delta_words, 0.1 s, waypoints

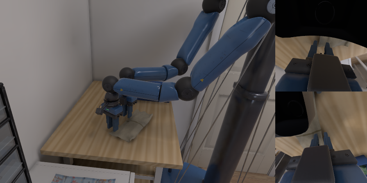R -21 542 819, 5 100 -3, -85 6 53, 21. L -85 548 712, 5 100 -3, 78 -5 -62, 28. Base. Camera 583, 3 44 90, 100 -6 0

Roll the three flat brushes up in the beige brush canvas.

R left 2 down 2 near 4 tipaway 0 L down 2 near 4 cw 1 B500500500
